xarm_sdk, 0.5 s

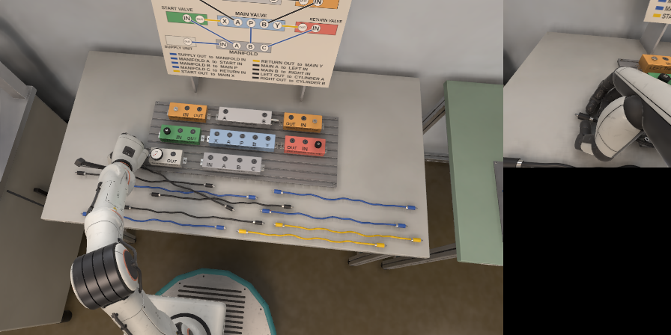R 642 335 -2, 8 48 -87, 97 -25 -5, 7, tips 24 46 155, 26 86 156, 9 61 105, -14 57 93, -30 55 84. Base. Camera 220 -192 1230, 32 3 -95, 10 -100 0
arm.set_servo_cartesian([642.0, 334.5, -1.7, -176.9, -29.0, 74.0])
arm.set_gripper_position(41)
arm.move_thumb(24.4, 46.0, 154.7)
arm.move_index(25.5, 86.4, 155.8)
arm.move_middle(9.2, 61.3, 105.0)
arm.move_ring(-13.6, 56.7, 93.3)
arm.move_little(-30.4, 55.2, 84.4)
base.move(0.0, 0.0, 0.0)

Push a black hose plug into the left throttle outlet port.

arm.set_servo_cartesian([640.7, 335.0, -4.8, -176.5, -28.9, 73.9])
arm.set_gripper_position(0)
arm.move_thumb(24.5, 52.5, 154.8)
arm.move_index(25.6, 81.2, 157.0)
arm.move_middle(9.2, 61.5, 105.3)
arm.move_ring(-13.7, 56.5, 93.0)
arm.move_little(-29.7, 55.4, 83.9)
base.move(0.1, 0.2, 0.0)
